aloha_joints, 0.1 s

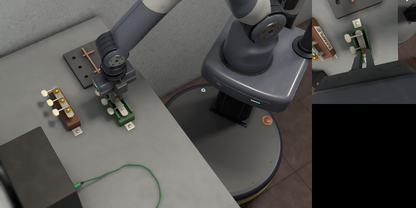R joints 41 41 97 0 42 78, 375 -273 69, -1 0 -100, -88 48 1, 13. Torso joints 534. Camera 904 104 1116, -46 -22 -86, -48 88 4
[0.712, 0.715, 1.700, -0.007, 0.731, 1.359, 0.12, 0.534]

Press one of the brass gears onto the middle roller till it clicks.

[0.713, 0.719, 1.702, -0.004, 0.723, 1.362, 0.00, 0.534]
